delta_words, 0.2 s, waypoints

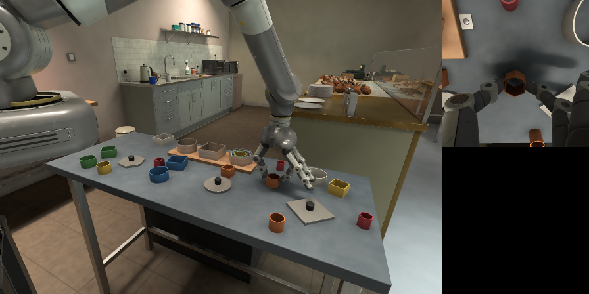R 181 373 672, 0 100 0, 86 0 -50, 36, tips 0 -32 176, 30 116 164, 0 27 178, -30 119 162. Base. Camera 1271, 0 38 93, 100 0 0

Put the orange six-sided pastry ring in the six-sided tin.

R left 3 up 28 away 4 ccw 1 close 15t500503499i500502498m500495499r500496503 B500500500
